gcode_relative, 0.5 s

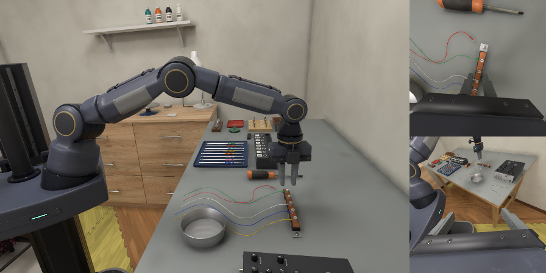R 468 -42 274, -20 80 -56, 98 16 -11, 110. L 370 733 79, 1 0 -100, 47 88 0, 22. Camera 847 261 465, -86 38 -34, 42 90 -7

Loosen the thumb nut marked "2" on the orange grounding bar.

T1 G91 G1 X-0.2 Y-0.2 Z0.1
T2 G91 G1 X1.6 Y1.2 Z-1.4 A-0.3 B0.5 C-1.8 S22.4
